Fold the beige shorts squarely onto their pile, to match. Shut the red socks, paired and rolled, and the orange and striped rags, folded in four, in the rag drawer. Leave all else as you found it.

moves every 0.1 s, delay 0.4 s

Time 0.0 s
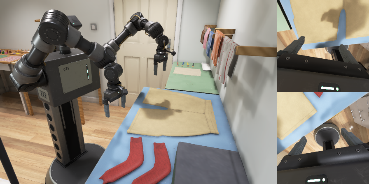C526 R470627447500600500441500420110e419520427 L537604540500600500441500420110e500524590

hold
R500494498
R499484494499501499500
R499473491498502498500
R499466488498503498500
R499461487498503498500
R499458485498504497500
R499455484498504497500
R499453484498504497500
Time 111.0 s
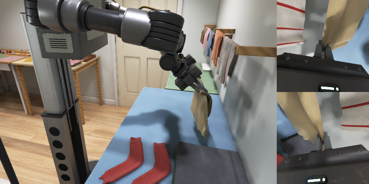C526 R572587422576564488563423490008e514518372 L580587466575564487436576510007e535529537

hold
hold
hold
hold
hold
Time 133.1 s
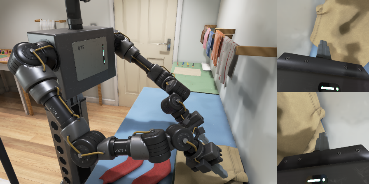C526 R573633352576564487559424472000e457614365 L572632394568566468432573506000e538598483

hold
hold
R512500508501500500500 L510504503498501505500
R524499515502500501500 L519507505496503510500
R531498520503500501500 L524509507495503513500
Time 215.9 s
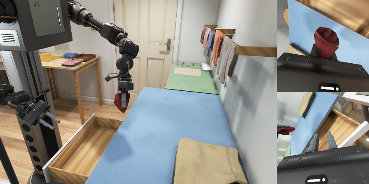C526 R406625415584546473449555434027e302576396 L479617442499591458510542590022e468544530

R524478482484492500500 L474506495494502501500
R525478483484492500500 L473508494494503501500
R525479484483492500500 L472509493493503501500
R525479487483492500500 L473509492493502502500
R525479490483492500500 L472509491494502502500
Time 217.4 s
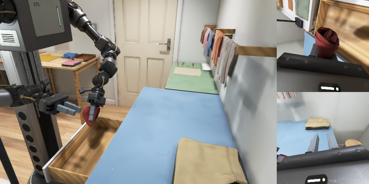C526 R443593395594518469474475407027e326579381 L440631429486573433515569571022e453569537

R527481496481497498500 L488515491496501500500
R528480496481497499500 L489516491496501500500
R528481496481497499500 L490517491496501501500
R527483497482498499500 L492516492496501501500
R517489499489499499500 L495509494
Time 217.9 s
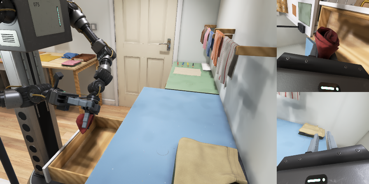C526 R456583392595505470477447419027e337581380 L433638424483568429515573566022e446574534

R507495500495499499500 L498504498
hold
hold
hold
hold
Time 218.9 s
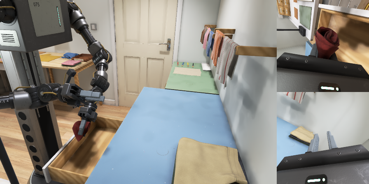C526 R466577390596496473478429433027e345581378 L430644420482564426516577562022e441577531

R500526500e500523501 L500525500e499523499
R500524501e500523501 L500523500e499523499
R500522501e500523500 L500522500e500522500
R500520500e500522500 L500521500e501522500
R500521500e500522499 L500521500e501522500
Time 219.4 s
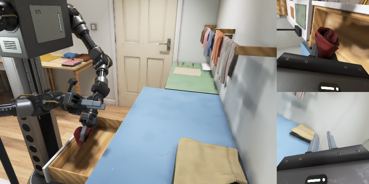C526 R466588390596496473478429433027e345591378 L430656421482564426516577562022e441587530

R500522500e500522500 L500522500e500523500
R500522500e500522500 L500521500e500522500
R500517500e501521499 L500517500e502521502
R499510501e501516498 L500510501e503515502
Le502507502
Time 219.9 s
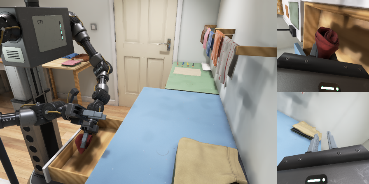C526 R466599390596496473478429433027e345602378 L430667420482564426516577562022e441598530

R500500500
hold
hold
hold
hold
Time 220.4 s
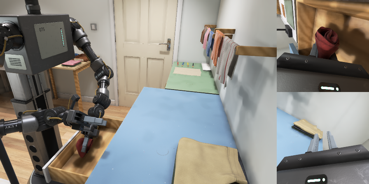C526 R466604390596496473478429433027e346608378 L430672421482564426516577562022e442604531

L500504498
L499508495
L498511494
L498511494500501500500
L499512495
L499511495
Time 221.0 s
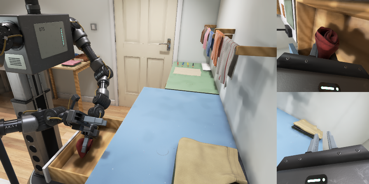C526 R466604390596496473478429433027e346608378 L430673420482564426516577562022e441604531

hold
hold
L500500500
hold
hold
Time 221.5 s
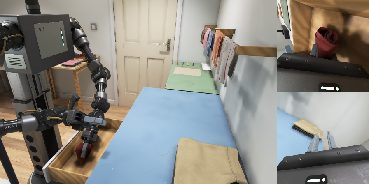C526 R466604390596496473478429433027e346608378 L429678417481564426516577562022e438604525

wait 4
L500498498500500500514
L499496496500500500532
L499494494
L499493495500500500513
L501493503
L503494512
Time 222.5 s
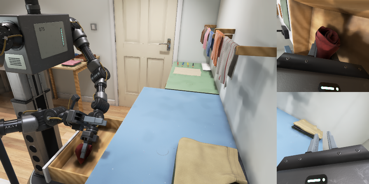C526 R466604390596496473478429433027e346608378 L429678416481564426516577562042e437604524

L506493520
L507490523
L508487526
L508483529
L508478530
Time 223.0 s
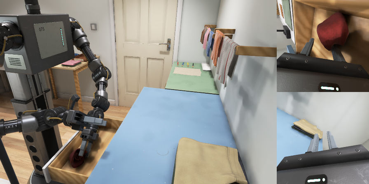C526 R466604390596496473478429433027e346608378 L429675418481564426516576562055e439604526

L509473529
L508468526
L507464522500500501495
L505458518
L504457515
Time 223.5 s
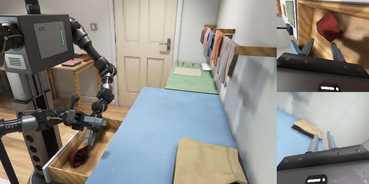C526 R466604390596496473478429433027e346608378 L433666432482564426516577562055e447604542

L502470509
L501488504
L500498500
hold
hold
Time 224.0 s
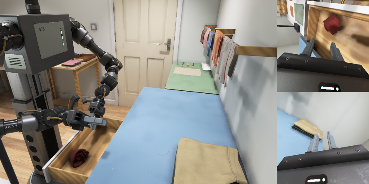C526 R466604390596496473478429433027e346608378 L436647442481564426516577562050e455598555

hold
hold
R504499501498500499500 L510492506495497497500
R508499502496501498500 L520484512491494495500
R511498504494501497500 L526479517489492494500
R512497505493500496503 L526479516488492494500
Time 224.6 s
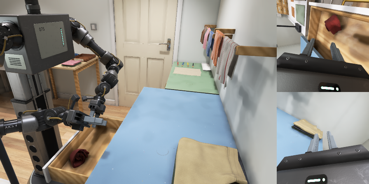C526 R466604390596496473478429433027e346608378 L436646442481564426515577562050e457596556

R513497505492500496500 L526479515488492493500
R513498504492501496504 L525479515488492493500
R513498505492501496500 L526479515488492493500
R514497506491501495500 L526480515488492494500
R515496508491501495500 L526480515488492494500
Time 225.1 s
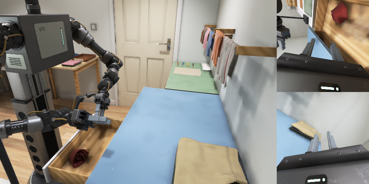C526 R471603392596488473474424440030e350610381 L448637449496552414517585550050e454598572

R515496508491501495503 L526479515488492493500
R515496508490501496500 L525480514488492493500
R515496509490501496500 L526480514488492494500
R516495511490501495500 L526480514488492494500
R516495512490502495504 L526481514488492493500
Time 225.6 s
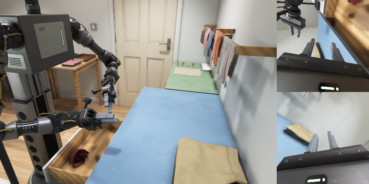C526 R479602395594477474466419453034e358613387 L461626457513533407521591535050e449599585

R516495514489502495500 L526481513488492493500
R515495514489502495500 L526481513488492494500
R515494514490501495500 L525482512488492494500
R515494516490501495503 L526483512488492493500
R514494517490502495500 L526483511488492493500
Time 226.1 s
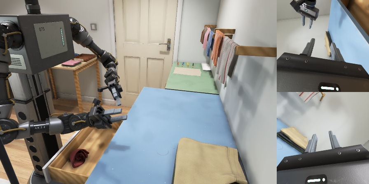C526 R486600400591466476459415467038e365615391 L472617463527514405527594521050e444601591

R514494517490502495500 L526483511488492494500e495506496
R514493518490502495500 L525483511488491494500e496507493
R513493518490502495503 L525483511488491494500e495508491
R512493519490502495500 L525484510488492493500
R512493519490502494500 L526484510488492493500
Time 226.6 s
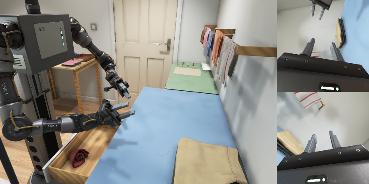C526 R494596409586453481450415485041e377616399 L487608470541489409537593505050e439604592

R511493520491502495500 L525485509488492494500
R511493520492502495503 L525486509489492494500
R510493520492502495500 L525486509488492494500
R509493519492502495500 L525486509488491493500
R508493519492501495500 L525487509488491494500
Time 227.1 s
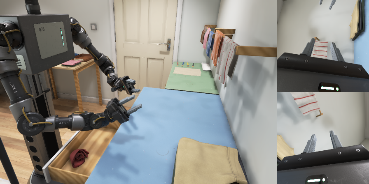C526 R499593417581443486443418500044e385616405 L498600474550468419546589494050e437608587

R507494519493501496500 L525487508489492494500
R506494518493502496500 L525486508489492494500
R506494518493502496503 L525487508488492493500
R505494516494501496500 L525487509488492494500
R504494514495501497500 L523488508489492494500
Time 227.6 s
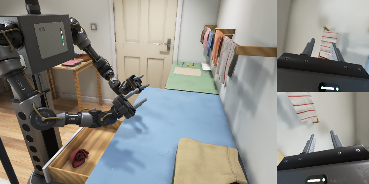C526 R504590427576435493436424513047e393614413 L511594479555448435557581484050e436612576

R502496509497501498500 L514492505493494496500
hold
hold
hold
hold
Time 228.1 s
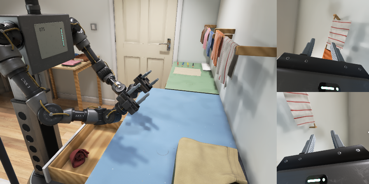C526 R507587435572430497432430522050e399613419 L523588483556431454568570477050e437613558

hold
hold
R500500500
hold
hold
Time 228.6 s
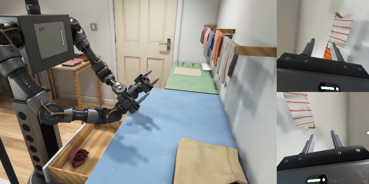C526 R507587435571430498432430523050e400612420 L523587483556430455568569478050e437613556

B503500500
B511500501
B523500501
L504502500 B535500500
B546500499
B555500500
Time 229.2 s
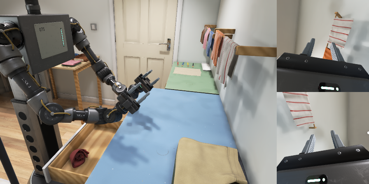C526 R507587435571430498432430522050e400612420 L523587483556430455569569478050e437613556

B561499501
B563499502
B566499505
B563500506
B559500506
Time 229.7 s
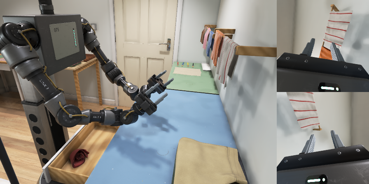C526 R534587431571430499432430521050e427612413 L549587479557430456569570479050e462613550

B553500504
B545499503
B533499503
B522499504
hold
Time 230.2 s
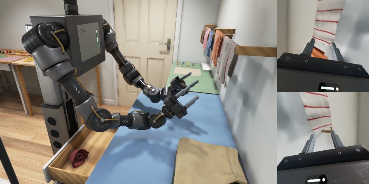C526 R565587426571430500431430520050e455612407 L579588475558431457569570480050e488613545

hold
hold
hold
hold
hold
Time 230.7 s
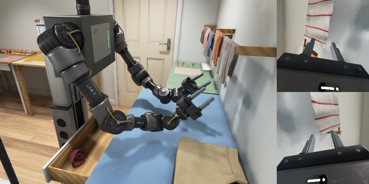C526 R578588424571430500431430520050e471612404 L592588473558431458569570481050e503613541

hold
hold
hold
hold
hold
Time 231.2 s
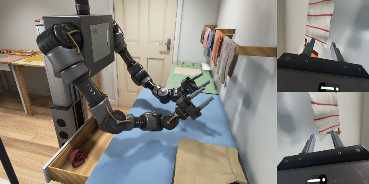C526 R577587424571430501431430520050e471612404 L591587473558430458569570481050e502613542

R508494498 L507495499 B500500500
R515488497 L513490498
R520484496 L517486497
R519485496 L517487497
R519482496 L516484498
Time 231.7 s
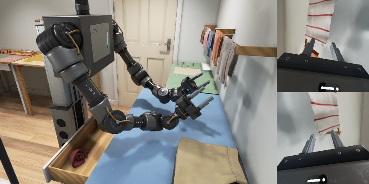C526 R578587424571430501431430520050e471612404 L592587473558430458569570481050e503612541

R517481497500500500496 L515483498500500500496
R516480497 L514482498
R515482497 L513484498
R510488498 L509489499
R504495499
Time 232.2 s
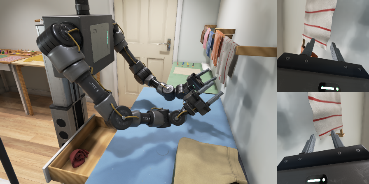C526 R586579422571430501431430520050e478608405 L599580472558430458569569480050e508609539

hold
R499499500500500500484 L499499501500500500484
hold
L500500500
hold
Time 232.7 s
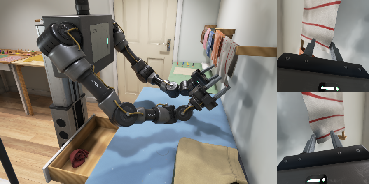C526 R592573421571430501431430520046e483604404 L604575471558430458569569480046e512605538

hold
hold
R500500500500500500490 L500500500500500500490
R500500500500500500490 L500500500500500500490
R500500500500500500495 L500500500500500500490
L499499500500500500495
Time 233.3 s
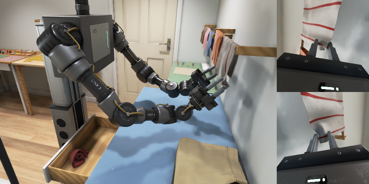C526 R591573421571430501431430520030e483604404 L604575471558430458569569481030e512606538

hold
hold
hold
R500500500500500500493 L500500500500500500493
R500500500500500500493 L500500500500500500485
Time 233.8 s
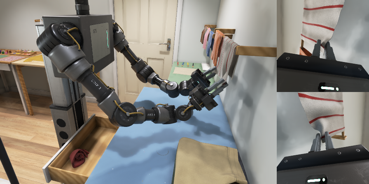C526 R591573421571430501431430520015e483604404 L604575471558430458569569481015e512606538

R500500500500500500495 L500500500
hold
hold
hold
hold
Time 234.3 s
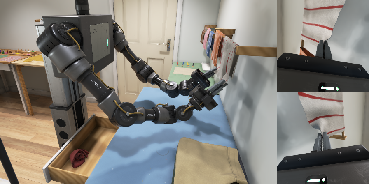C526 R591573421571430501431430520005e483604404 L604575471558430458569569481002e512606538

hold
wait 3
B495500499
B484500498
B470500496
B457500494
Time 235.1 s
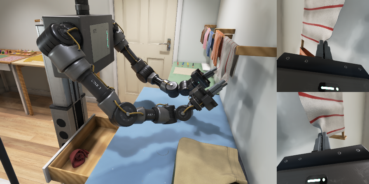C526 R592573421571430501431430520002e483604404 L604575471558430458569569481002e512606538

B447501492
R496497501 B441501491
B438501492
B437501494
B440501494
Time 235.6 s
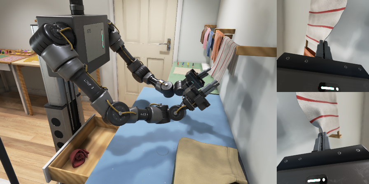C526 R581574423571430500431430520002e471604407 L593576473558431457569570480002e501606541

B447500495
B457500496
B468500496
B482500497
hold
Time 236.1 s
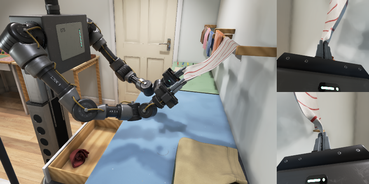C526 R543573427571430498432430522002e432604414 L557575476556430456569569478002e466606547

hold
hold
hold
hold
hold
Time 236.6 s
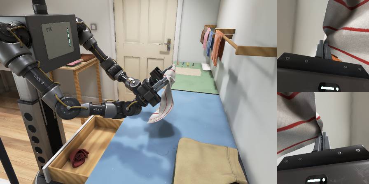C526 R531573428571430497432430523002e422604416 L546575477556430455568569477002e458606549

hold
hold
hold
hold
hold
